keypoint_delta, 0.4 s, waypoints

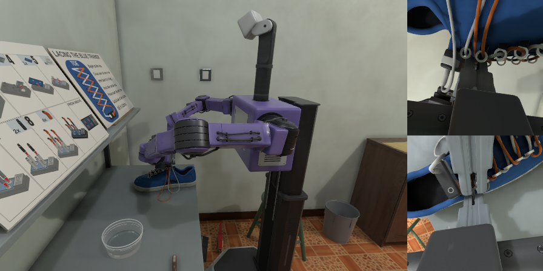R -152 470 983, -5 94 -34, -99 -1 12, 2. L -160 454 947, 22 58 78, -97 16 15, 4. Base. Camera 567, 1 31 95, 100 -2 0

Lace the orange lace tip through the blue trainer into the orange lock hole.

R500500502495500500504500499 L497500501488502502517498497 B500500500
